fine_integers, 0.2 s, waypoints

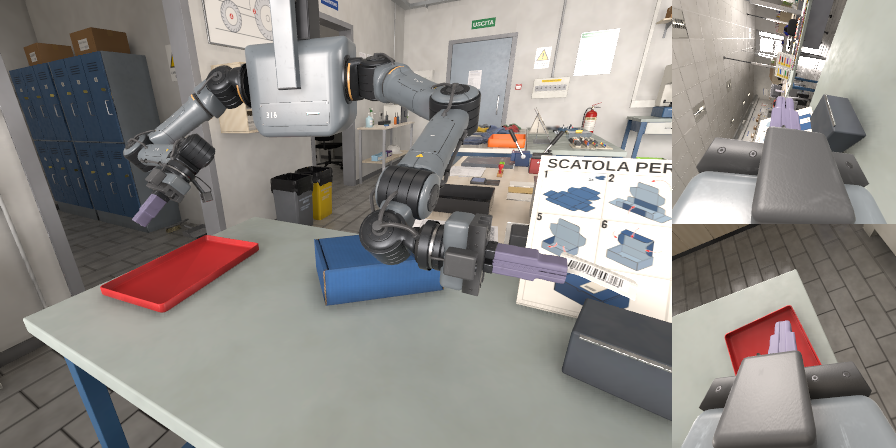R 493 -230 149, 70 -33 -64, -42 -91 0, 0. L 662 542 189, 29 96 0, 0 0 -100, 0. Base. Camera 1046 390 377, -90 -26 -35, -26 97 -4
49316,-22963,14888,26255,-5812,12291,0,66240,54161,18930,-15574,2380,-2306,0,0,0,0

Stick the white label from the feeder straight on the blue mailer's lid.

49328,-22966,14895,26255,-5812,12294,0,66254,54170,18926,-15600,2296,-2369,0,-11,2,0
